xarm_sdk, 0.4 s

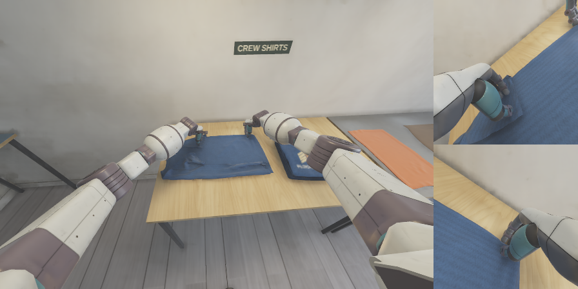R 928 -316 21, 0 1 -100, 100 -1 0, 9, tips 22 43 153, 30 72 154, 6 72 154. L 873 51 32, 1 0 -100, -98 18 -1, 30, tips 21 -33 153, 30 -83 155, 6 -83 155. Base. Head -5 45. Camera 117 -7 745, 70 -6 -71, -9 -100 0
right.set_servo_cartesian([927.7, -315.6, 21.4, -180.0, -0.4, 89.7])
right.set_gripper_position(61)
right.move_thumb(21.7, 42.8, 153.1)
right.move_index(29.8, 71.6, 154.5)
right.move_middle(6.3, 72.1, 154.2)
left.set_servo_cartesian([872.6, 51.3, 31.5, -179.7, 0.0, -100.6])
left.set_gripper_position(215)
left.move_thumb(21.4, -32.8, 153.0)
left.move_index(29.8, -83.2, 154.7)
left.move_middle(5.8, -83.3, 154.9)
base.move(0.0, 0.0, 0.0)
head.move(-5.1, 45.0)

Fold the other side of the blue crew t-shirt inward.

right.set_servo_cartesian([925.4, -315.3, 18.4, -180.0, -0.4, 89.7])
right.set_gripper_position(0)
right.move_thumb(21.7, 48.6, 153.2)
right.move_index(29.8, 63.8, 154.7)
right.move_middle(5.3, 65.5, 154.3)
left.set_servo_cartesian([873.1, 51.1, 31.3, -179.7, 0.0, -100.6])
left.move_thumb(21.5, -32.7, 152.9)
left.move_index(29.8, -82.5, 154.4)
left.move_middle(5.8, -83.5, 154.5)
